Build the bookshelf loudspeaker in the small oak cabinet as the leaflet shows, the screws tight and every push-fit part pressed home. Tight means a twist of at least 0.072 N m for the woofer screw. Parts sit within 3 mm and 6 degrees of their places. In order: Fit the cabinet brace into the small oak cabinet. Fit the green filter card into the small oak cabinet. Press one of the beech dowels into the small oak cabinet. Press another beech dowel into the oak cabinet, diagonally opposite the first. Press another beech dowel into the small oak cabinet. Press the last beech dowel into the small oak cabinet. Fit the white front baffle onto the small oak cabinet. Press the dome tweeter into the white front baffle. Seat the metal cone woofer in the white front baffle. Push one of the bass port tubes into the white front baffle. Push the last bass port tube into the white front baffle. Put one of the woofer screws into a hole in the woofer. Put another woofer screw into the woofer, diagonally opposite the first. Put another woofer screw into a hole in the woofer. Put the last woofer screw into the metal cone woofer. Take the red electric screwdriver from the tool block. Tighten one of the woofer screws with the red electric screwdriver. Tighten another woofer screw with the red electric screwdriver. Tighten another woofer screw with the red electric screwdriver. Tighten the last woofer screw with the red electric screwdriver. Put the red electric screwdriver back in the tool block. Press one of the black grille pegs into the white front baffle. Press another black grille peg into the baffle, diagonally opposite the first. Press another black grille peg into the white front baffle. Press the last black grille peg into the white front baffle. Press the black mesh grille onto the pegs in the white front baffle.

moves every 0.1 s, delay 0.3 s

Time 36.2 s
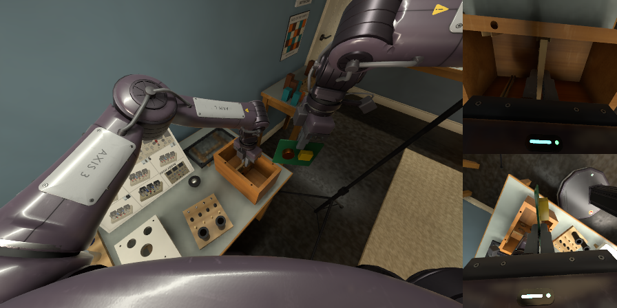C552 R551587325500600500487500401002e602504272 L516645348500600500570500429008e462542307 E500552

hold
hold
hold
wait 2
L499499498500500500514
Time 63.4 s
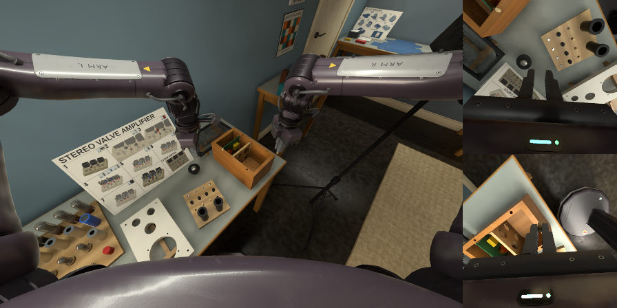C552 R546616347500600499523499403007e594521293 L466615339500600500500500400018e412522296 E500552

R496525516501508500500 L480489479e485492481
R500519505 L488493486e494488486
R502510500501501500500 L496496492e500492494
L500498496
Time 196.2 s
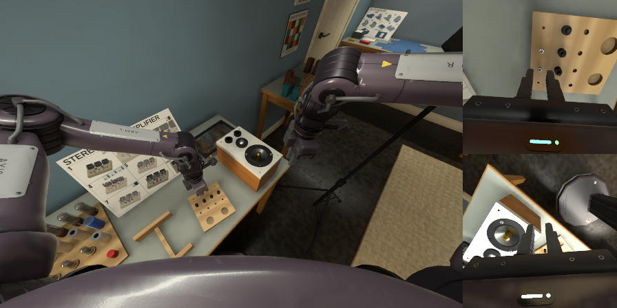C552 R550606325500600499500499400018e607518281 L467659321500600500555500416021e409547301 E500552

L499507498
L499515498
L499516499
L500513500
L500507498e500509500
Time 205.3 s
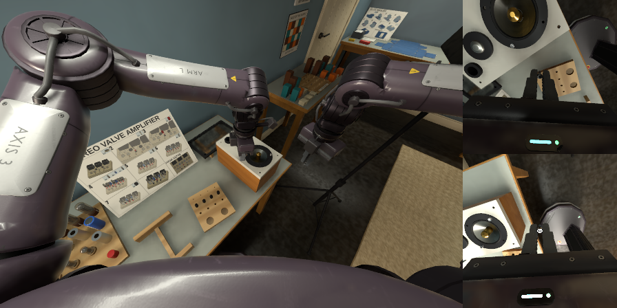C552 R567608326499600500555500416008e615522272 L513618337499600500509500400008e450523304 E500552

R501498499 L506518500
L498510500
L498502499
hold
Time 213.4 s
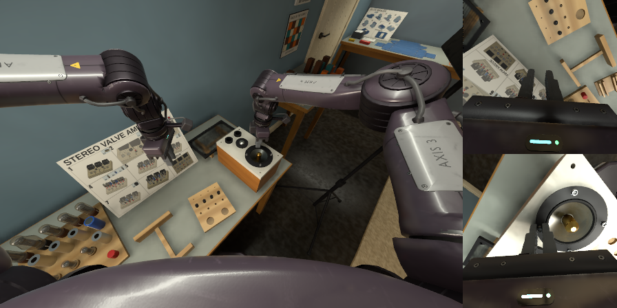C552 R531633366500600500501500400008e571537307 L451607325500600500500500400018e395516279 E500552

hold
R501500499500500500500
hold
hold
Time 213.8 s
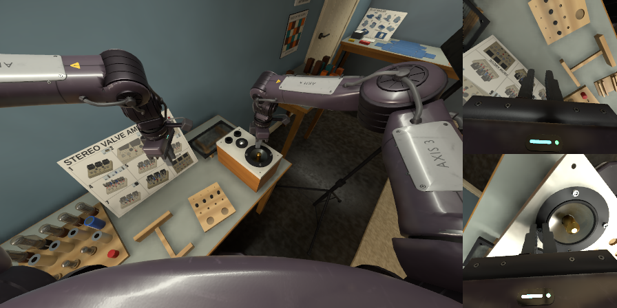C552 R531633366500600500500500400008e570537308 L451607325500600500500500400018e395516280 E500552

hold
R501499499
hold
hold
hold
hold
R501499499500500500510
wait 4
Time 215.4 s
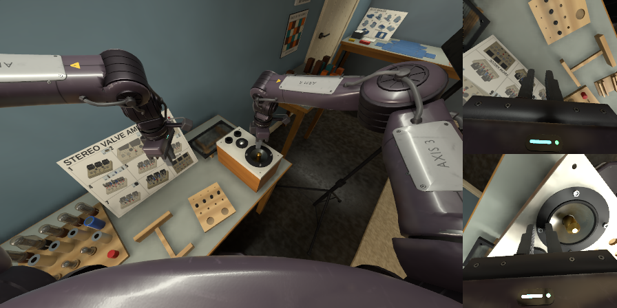C552 R531633366500600500501500400018e571537307 L451607325500600500500500400018e395516279 E500552

R509469481
R516476467
R521482459
R522483458e534483479
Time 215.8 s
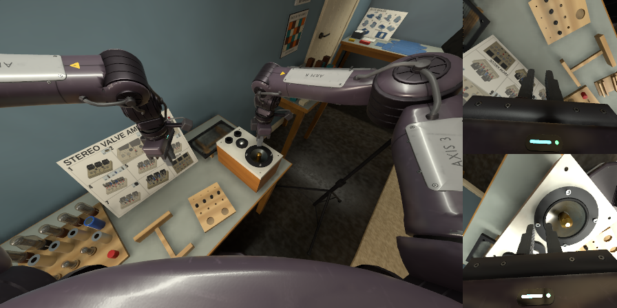C552 R532623363500600500500500400018e577531304 L451607325500600500500500400018e395516279 E500552

R521484459e528479477
R520484458e529485476
R519484459e529492476
R518485462e524490475
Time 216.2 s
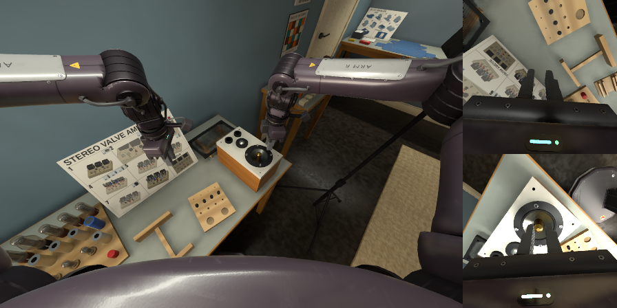C552 R539616349500600501501501400018e589525297 L451606325500600500500500400018e395516279 E500552

R515488469e517488478
R511491477e511493485
R506495486e506498493
hold
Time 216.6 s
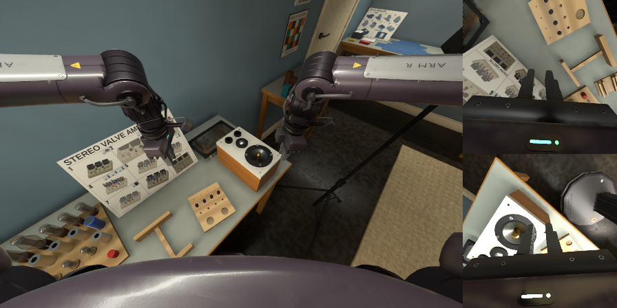C552 R547609331500600501501501400018e603519285 L451607325500600500500500400018e395516280 E500552

hold
hold
hold
hold
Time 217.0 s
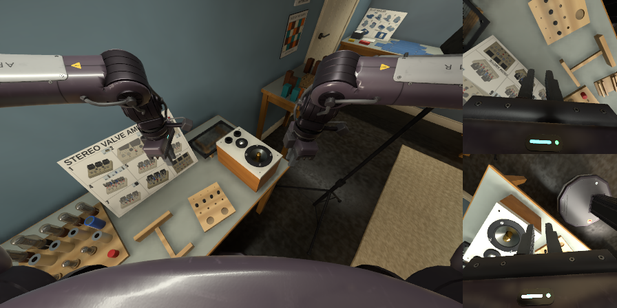C552 R551607325500600500500500400018e607518281 L451607325500600500500500400018e395516280 E500552

hold
B498504504
R500499499 B495511512
B492519520
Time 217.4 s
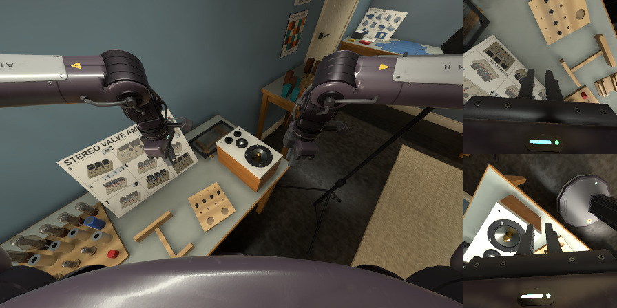C552 R551607325500600500501500400018e607518281 L451607325500600500500500400018e395516280 E500552

B488527528
B484534536
B481541543
B478546549
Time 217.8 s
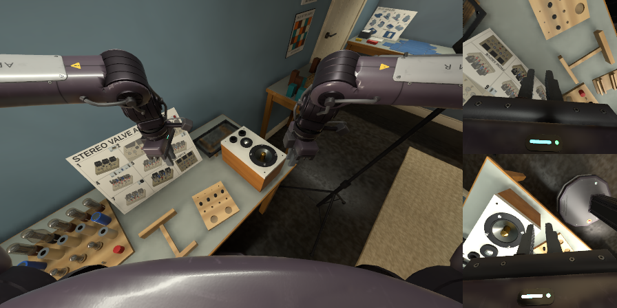C552 R550607325500600500501500400018e602518281 L450607325500600499500499400018e390516277 E500552

B476551554
B473554558
B472557561
B470560564
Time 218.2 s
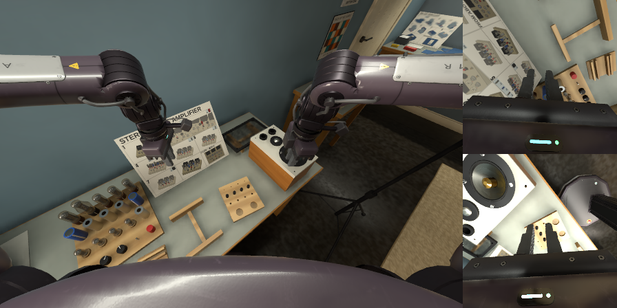C552 R550607325500600500501500400018e606518280 L450607325500600500500500400018e394516279 E500552

B470561566
B470561566
B470560565
B471558562
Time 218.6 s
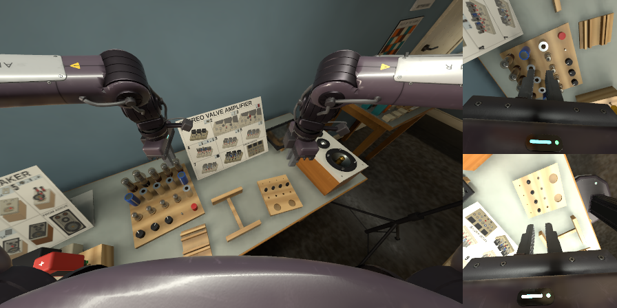C552 R550607325500600500501500400018e601518281 L451607325500600500500500400018e390516275 E500552

B472556559
B475552555
B477547551
B480541545
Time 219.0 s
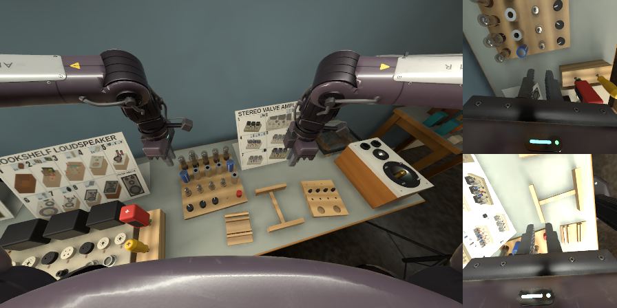C552 R551607325500600500501500400018e603518281 L451607325500600500500500400018e391516276 E500552

B483536538
B487529531
B491522523
B494514515
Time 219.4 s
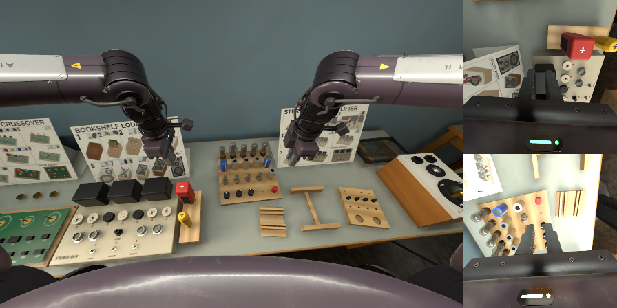C552 R551607325501600500501500400018e608518281 L451607325501600500500500400018e397516280 E500552

B497507507
hold
hold
hold
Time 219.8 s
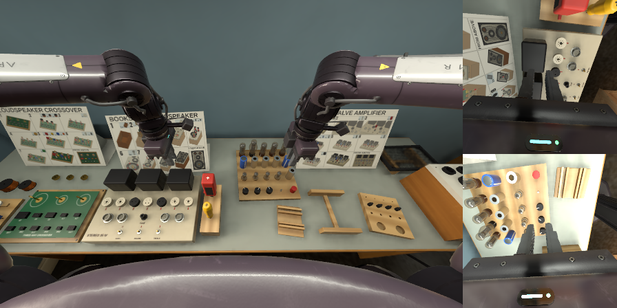C552 R551607326501600500500500400018e608518281 L451607325501600500500500400018e397516280 E500552

hold
hold
R489498497500494500503 L491500498
R480498496500487500511 L483500498
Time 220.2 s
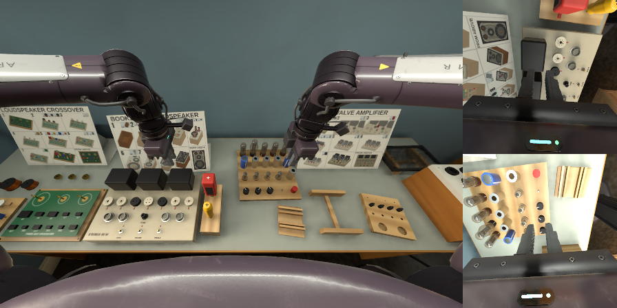C552 R550607325500600500500500400018e606518281 L450607325500600500500500400018e395516280 E500552

R467497494500479500500 L472500498
R456495492500472500519 L463500497
R449494491500468500500e462487519 L459500496
R447494491500466500508e458486518 L461500496e484507481
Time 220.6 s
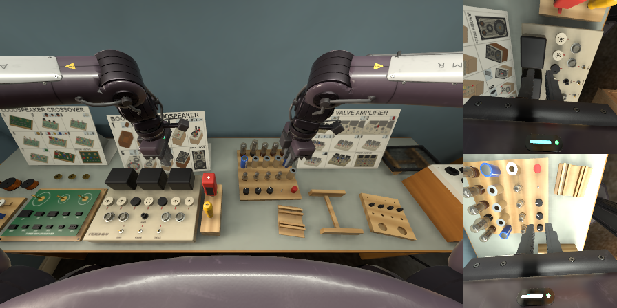C552 R546607325500600500510500401018e604517283 L447607325500600500500500400018e393517278 E500552

R448494491500466500500e457489516 L470499497
R449495491500467501507e457491514 L482499498
R450495492500466501500e455492511 L493499499
R450495492500466501508e454493507
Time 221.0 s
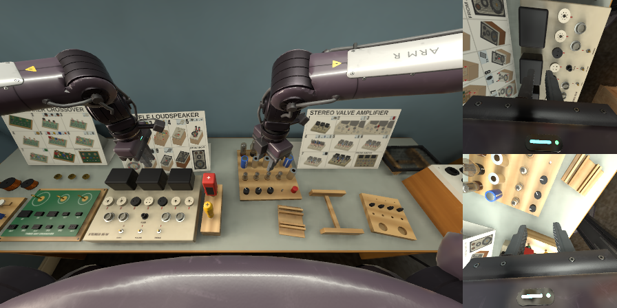C552 R525605321501600500554500416045e589511290 L431607324501600500500500400018e385522268 E500552

R449495491500466501500e452494504 L501500499
R450496491500467501506e452495501
R456506492500471500500
R465517493500477500500
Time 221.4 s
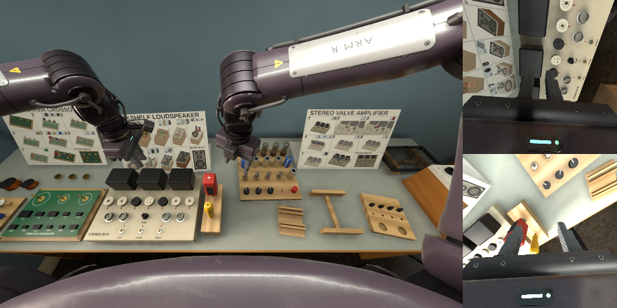C552 R502603318501600500589499454060e569507295 L426607324500600500500500400018e383523266 E500552

R480520496500486501500
R494518499
R502511499 L503498499
hold
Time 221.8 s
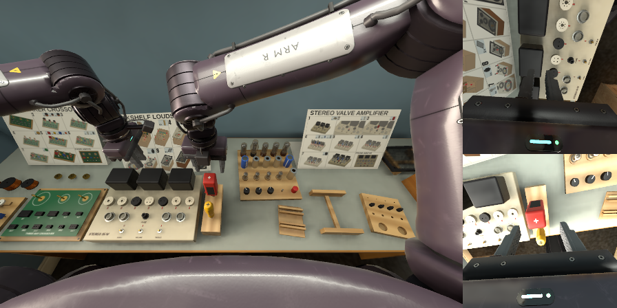C552 R483605315501600500600499497066e551507296 L426607324500600500500500400018e383523266 E500552

hold
hold
R502506497500501500500
R504514497501503500500
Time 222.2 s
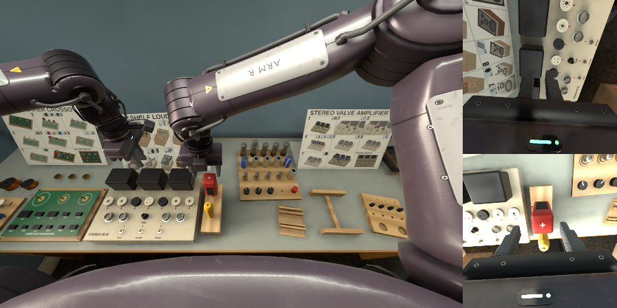C552 R481611315500600500600500501066e548510297 L426607324500600500500500400018e383523266 E500552

R505517497
R504515498500501501500
R502513498
R501512499
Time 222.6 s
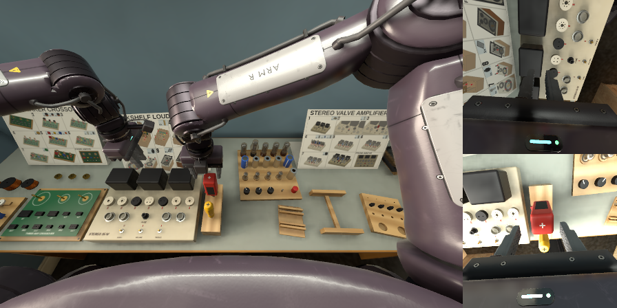C552 R481614314500600500600500499066e548512298 L426607324500600500500500400018e383523266 E500552

R500512499
R501512499
R501512499
R501512499
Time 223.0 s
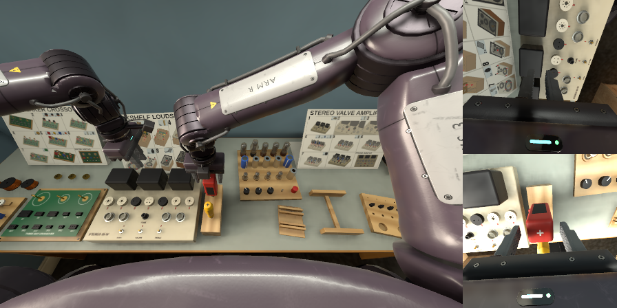C552 R482621314500600500600500498066e547516301 L426607324500600500500500400018e383523266 E500552

R502512499
R501512498
R501511498e493505501
R501510499500500500460
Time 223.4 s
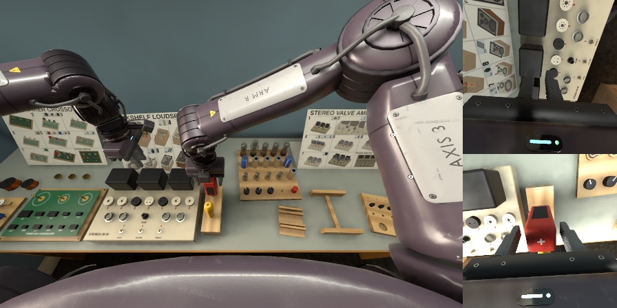C552 R482626314500600500600500498066e547519302 L426607324500600500500500400018e383523266 E500552

R501505499500500500460
R501501499500500500460
hold
hold
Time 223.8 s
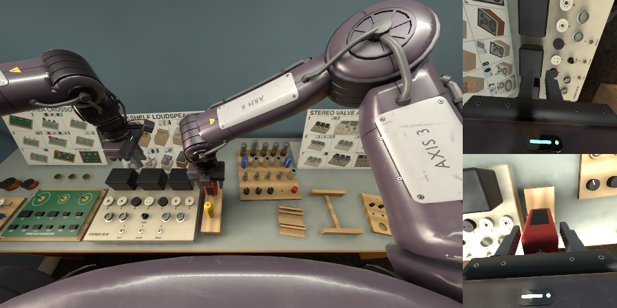C552 R482631314500600500600500498066e545521302 L426607324500600500500500400018e383523266 E500552

R501499499500500500460
R500499499500500500460
R500499498501500501490
R500498498501500501490
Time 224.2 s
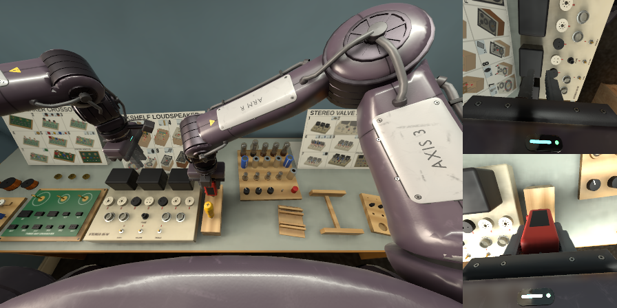C552 R482632314500600500600500498042e545521302 L426607324500600500500500400018e383523266 E500552

R500490499500500501490
R500481499
R500472499
R501467499
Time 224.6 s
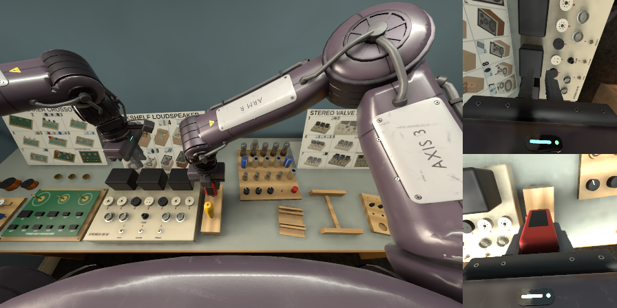C552 R482632314501600500600499498042e544521302 L426607324500600500500500400018e383523266 E500552

R501462499
R502460499
R502455499
R502450499e505475483
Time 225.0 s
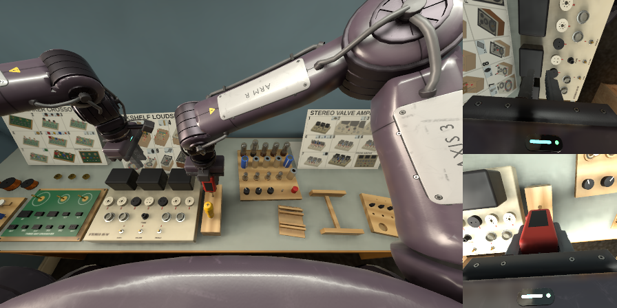C552 R482621314500600500600500498042e547515300 L426607324500600500500500400018e383523266 E500552

R501447499
R502447498500501500500
R509448500500506500500
R518453502500511500500
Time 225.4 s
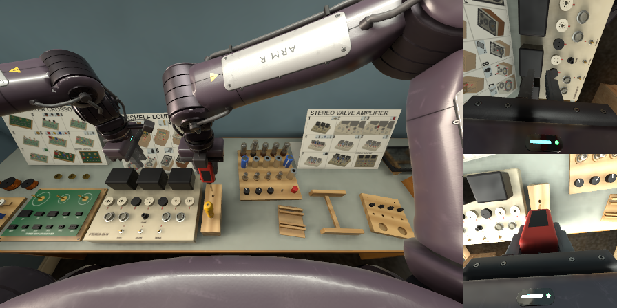C552 R482602314500600500600500498042e552506294 L426607324500600500500500400018e383523266 E500552

R531463504500519500500e523486485
R543473505500526500500e530486483
R550482506500531500500e533488481
R552488506500532500500e533492482
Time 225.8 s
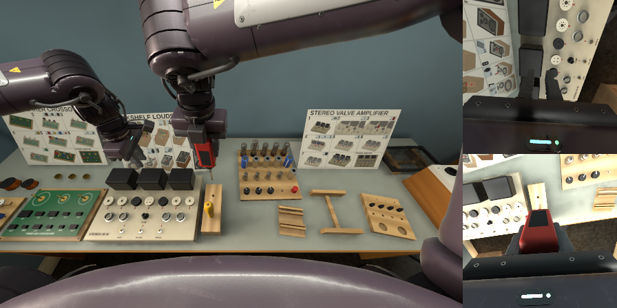C552 R486580315500600500599500490042e557497287 L426607324500600500500500400018e383523266 E500552

R552491505500533499500e534498487
R551492506500533499500e531499486
R551492507500533500500e528498481
R552491507500533500500e527501482
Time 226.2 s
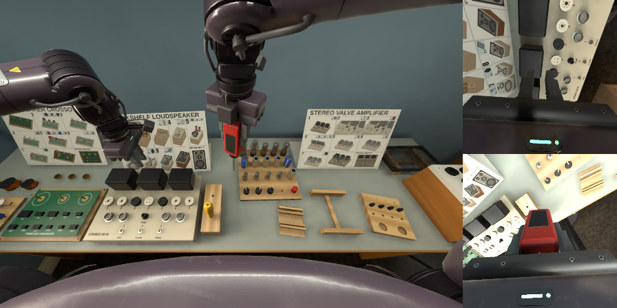C552 R505571318499600500585501448042e572492278 L426607324500600500500500400018e383523266 E500552

R552490506500533499500e525503485
R551492505500532499500e519500482
R548498505500530499500e517502485
R541505505500526500500e517507492
